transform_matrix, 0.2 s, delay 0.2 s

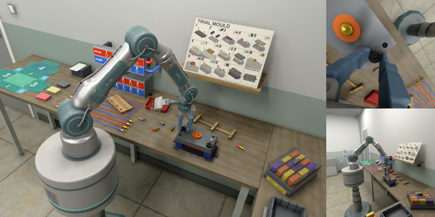R 518 -198 118, -7 5 -100, -72 69 8, 28. Camera -377 -811 1059, 62 51 -60, 65 -76 2
matrix: -0.695 -0.716 -0.066 0.518 -0.719 0.693 0.052 -0.198 0.008 0.084 -0.996 0.118; gripper: 0.028

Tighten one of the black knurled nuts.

matrix: -0.986 0.166 0.012 0.531 0.167 0.982 0.088 -0.194 0.003 0.089 -0.996 0.117; gripper: 0.018
